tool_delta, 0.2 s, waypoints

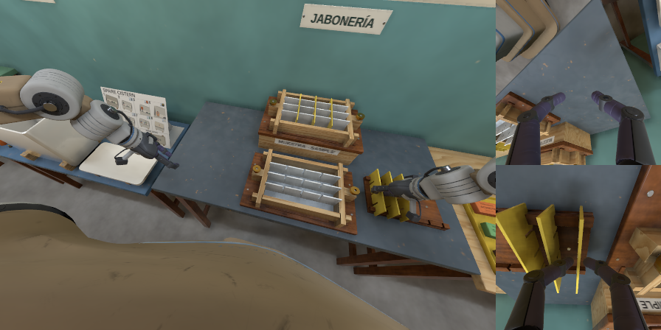R 472 543 233, 9 94 33, -97 0 25, 14, tips 0 -15 146, 0 15 146. L -266 473 329, 27 94 22, -64 0 77, 40, tips 0 29 146, 0 -28 147. Base. Head 15 57. Camera 604, 0 84 54, 100 0 0

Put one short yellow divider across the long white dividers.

R500500500500500500490t500506500i500496500 L500500500500500500499t500500500i500500500
